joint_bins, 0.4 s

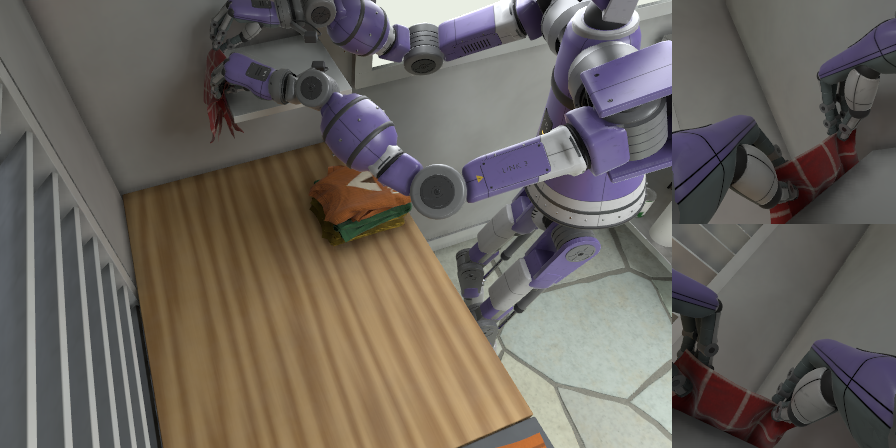R joints 64 14 -18 78 19 -42 8, 726 -146 1223, 71 13 -69, 68 13 72, 0, tips 15 39 125, 21 53 126, 4 53 127, -12 48 122. L joints 72 10 -50 72 3 -35 54, 709 -44 1195, 66 -34 -67, -69 8 -72, 0, tips 16 -35 125, 22 -51 126, 4 -49 127, -12 -47 121. Torso joints 526. Base. Camera 473 818 1823, 1 -62 -78, -100 -1 0

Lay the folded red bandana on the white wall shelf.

108 136 134 161 125 110 136 0 128 128 128 128 128 128 128 128 128 128 128 128 122 132 126 151 134 109 126 0 128 128 128 128 128 128 128 128 128 128 128 128 128 128 128 128
